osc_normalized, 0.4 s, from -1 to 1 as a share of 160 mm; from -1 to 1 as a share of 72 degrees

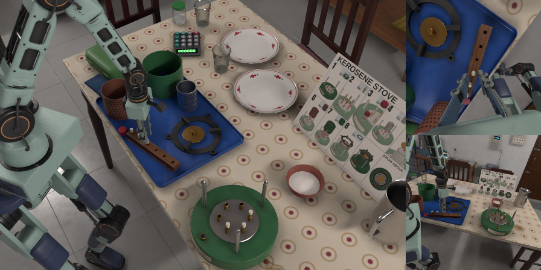R 242 291 842, 1 0 -100, 21 -98 0, 28. Base. Camera 803 -515 1958, -26 60 -76, 93 38 -2

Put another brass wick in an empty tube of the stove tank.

[0.003, -0.007, -0.169, 0.000, 0.000, 0.000, 0.60, 0.000, 0.000, 0.000]
